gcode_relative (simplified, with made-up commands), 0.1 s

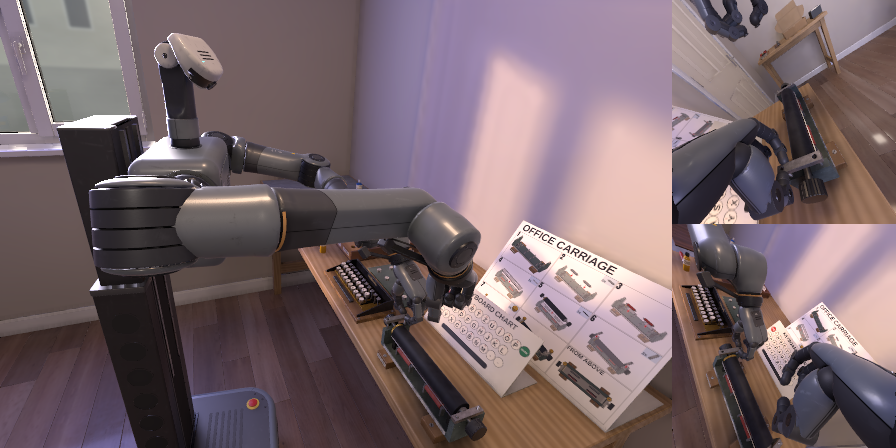R 517 -386 237, 0 -1 -100, 77 64 -1, 6, tips 17 30 107, 25 62 108, 6 44 75, -13 40 67. L 543 -223 88, -2 -2 -100, -38 93 -1, 0, tips 16 -34 107, 25 -56 109, 6 -45 64, -14 -43 57. Base. Camera 207 -831 630, 21 89 -41, 98 -21 5

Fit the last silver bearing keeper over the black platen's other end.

T2 G91 G1 X0.3 Y-0.7 Z-2.1 A0.0 B0.0 C0.3 S0.0
